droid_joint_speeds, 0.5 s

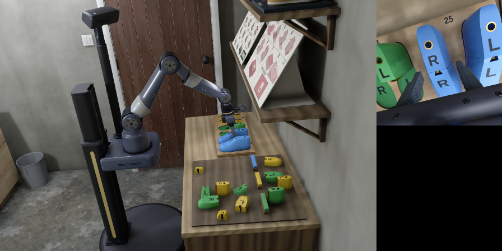R joints -4 45 79 -1 46 5, 597 38 78, 18 0 -98, 0 -100 0, 61. Torso joints 498. Base. Camera 440 -1648 1005, -5 89 -45, 99 0 -10

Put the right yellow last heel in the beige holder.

[0.13, -0.13, 0.01, 0.03, 0.15, -0.15, 0.48, 0.000, 0.000, 0.000, 0.000]
